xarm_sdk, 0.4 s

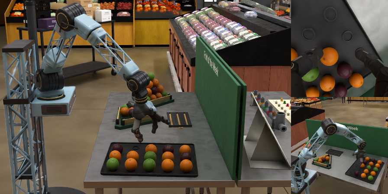R 591 -437 101, 15 14 -98, 73 65 20, 67, tips 0 -47 176, 30 125 157, 0 44 178, -30 122 159. Base. Camera 487 -2325 845, 5 96 -28, 100 -5 -1
arm.set_servo_cartesian([590.7, -437.4, 101.3, 168.2, -0.2, 132.0])
arm.set_gripper_position(377)
arm.move_thumb(0.0, -46.6, 175.9)
arm.move_index(30.3, 124.8, 156.9)
arm.move_middle(0.0, 44.2, 178.1)
arm.move_ring(-30.3, 122.5, 159.0)
base.move(0.0, 0.0, 0.0)

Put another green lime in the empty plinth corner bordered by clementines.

arm.set_servo_cartesian([594.6, -530.4, 100.2, 168.2, -0.2, 132.5])
arm.set_gripper_position(382)
arm.move_thumb(0.0, -47.3, 176.0)
arm.move_index(30.3, 125.2, 157.0)
arm.move_middle(0.0, 44.8, 178.2)
arm.move_ring(-30.3, 124.9, 156.8)
base.move(-0.1, 0.0, 0.0)
